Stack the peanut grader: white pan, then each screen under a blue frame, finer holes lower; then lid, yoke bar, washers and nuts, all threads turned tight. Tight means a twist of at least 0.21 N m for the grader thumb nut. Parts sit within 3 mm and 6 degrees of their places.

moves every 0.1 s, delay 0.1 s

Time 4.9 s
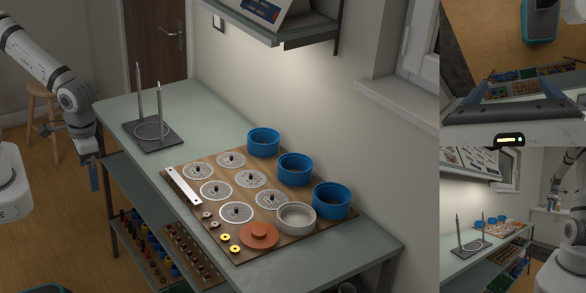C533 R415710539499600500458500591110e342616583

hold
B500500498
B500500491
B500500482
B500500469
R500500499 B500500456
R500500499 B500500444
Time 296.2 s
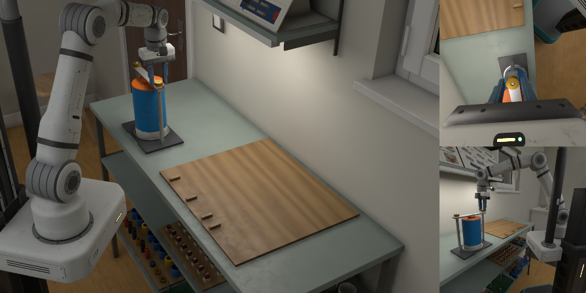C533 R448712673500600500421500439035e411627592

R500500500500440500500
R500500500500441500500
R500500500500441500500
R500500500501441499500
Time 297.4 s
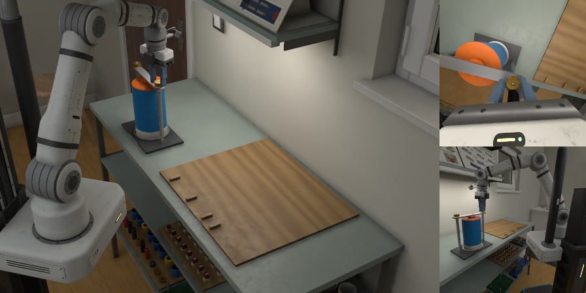C533 R448712674500600500578500438035e411628592

hold
hold
hold
hold
R500500500500502500500
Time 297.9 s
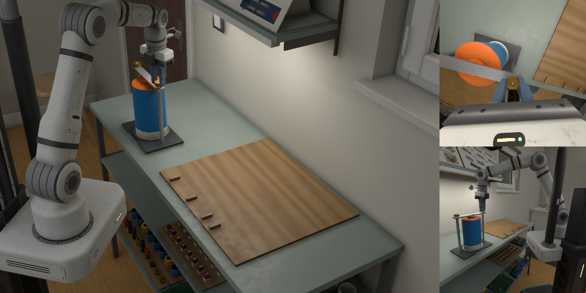C533 R448712674500600500578500438027e411627592

R500500500500518500500
R500500500500540500500
R500500500500555500500
R500500500500559501500
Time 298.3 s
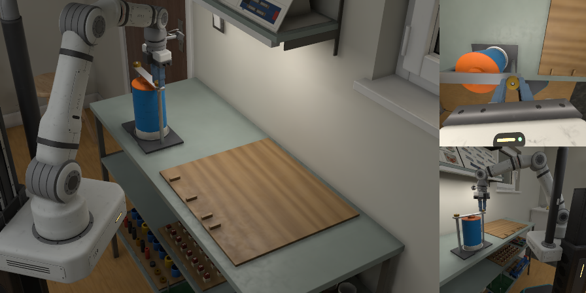C533 R448712674500600500543500410027e411627592

R500500500500559501500
R500500500500560501500
R500500500500560500500
R500500500500559501500
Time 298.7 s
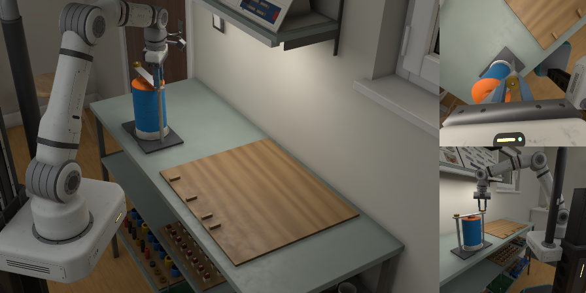C533 R448712674500600500472500404027e411627592

R500500500500559501500
R500500500500559501500
R500500500500560501500
R500500500500560501500
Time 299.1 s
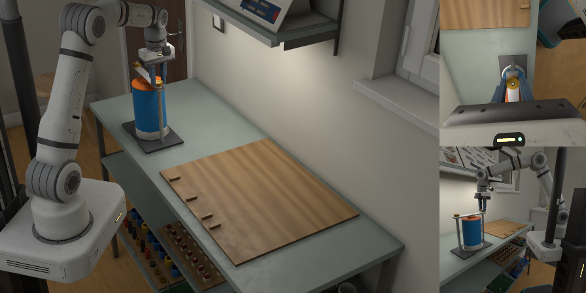C533 R448712674500600500407500464027e411627592

R500500499500559501500
R500500499500559501500
R500500499500559501500
R499500499500560501500
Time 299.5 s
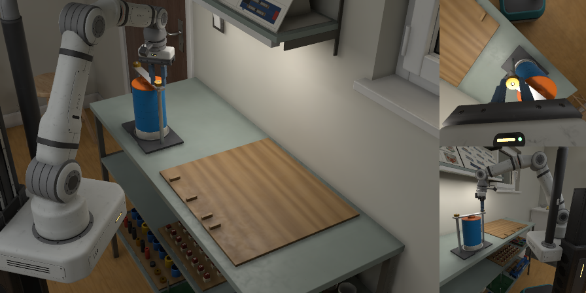C533 R448712674501600500410501544027e411627592

R499500500500560502500
R499500500500559502500
R499500500501559501500
R499500500501559501500
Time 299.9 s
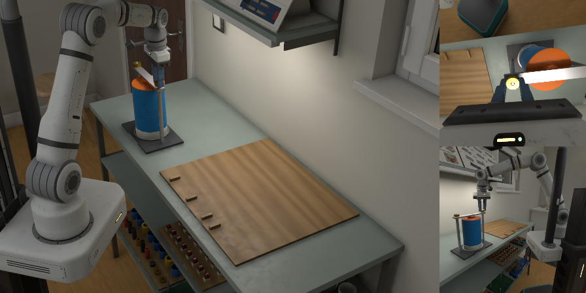C533 R448712674501600499471501596027e411628592

R499500500501560501500
R499500500501560501500
R499500500500559501500
R499500500500559501500
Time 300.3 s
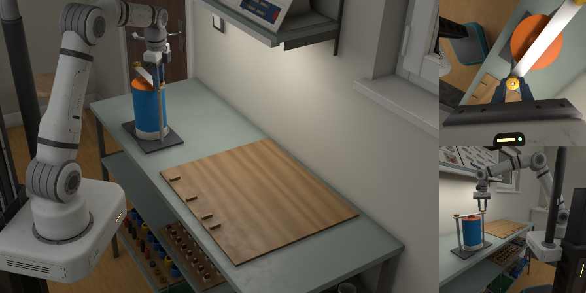C533 R448712674500600499551500586027e411628592

R499500500500559501500
R499500500500560501500
R499500500500560501500
R499500500500558501500
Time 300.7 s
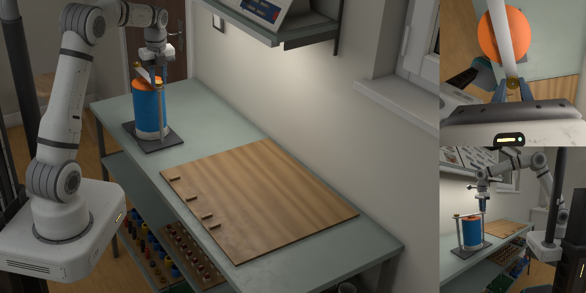C533 R448712673500600500598500521027e411628592

R499500500500541500500
hold
R500500500500504501500
hold
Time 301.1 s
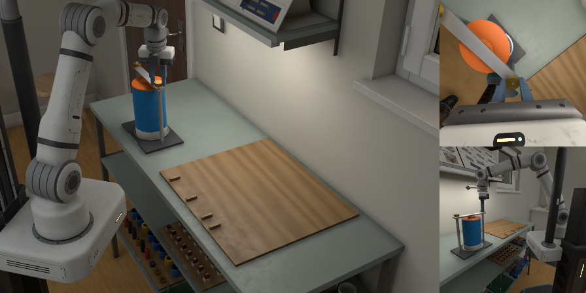C533 R448712673500600500599500485027e411628592

hold
R500500500500500500510
R500500500500500500508
hold
hold
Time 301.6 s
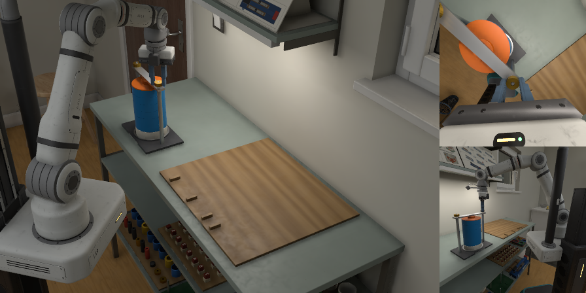C533 R448712673500600499599500485031e411628592

hold
hold
R500499500500491500500
R500500500500470500500
R500500500501451500500
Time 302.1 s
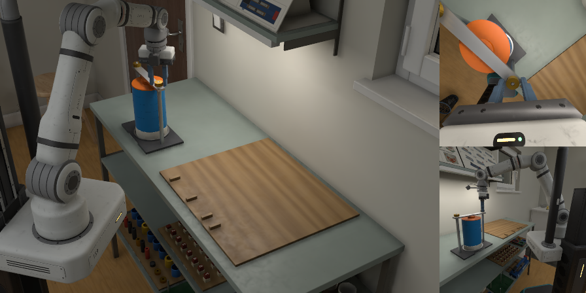C533 R448712674500600499600500493035e411628592

R500500500501442500500
R500499500500441500500
R500500500500441499500
R500500500500441499500
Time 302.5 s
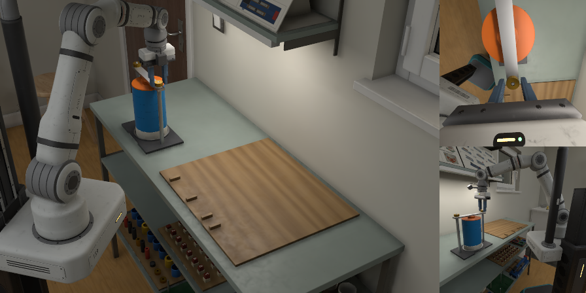C533 R448712674500600500575500566035e411628592

R500500500500441499500
R500499500500441500500
R500500500500440500500
R500500500500440500500
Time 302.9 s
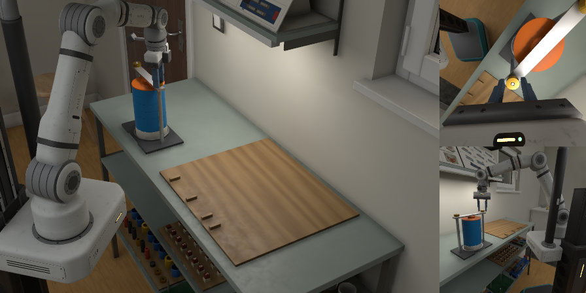C533 R448712674500600500514500599035e411627592

R500500499500441499500
R500500500500441499500
R500500500500441499500
R500500500500441500500
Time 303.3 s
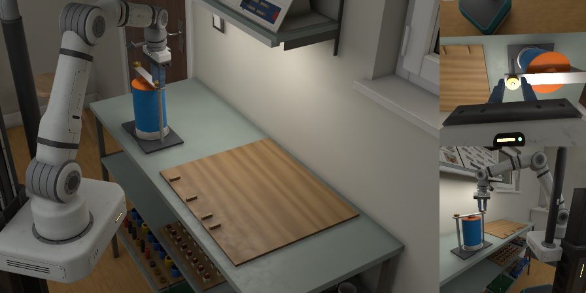C533 R448712674500600500437500577035e411627592

R500500500500441500500
R500499500500440499500
R500499500500440499500
R499500500500441499500
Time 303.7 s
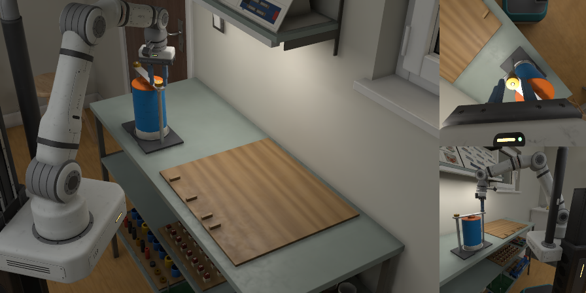C533 R448712674500600500400500495035e411627592

R500500500500441500500
R500500500500441500500
R500500500500441499500
R500500500500441499500
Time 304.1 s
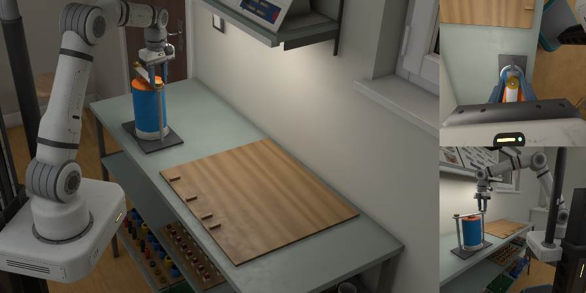C533 R448712674500600500435500424035e411628592

R500500500500440499500
R500500499500440500500
R500500499500441500500
R500499500500441500500
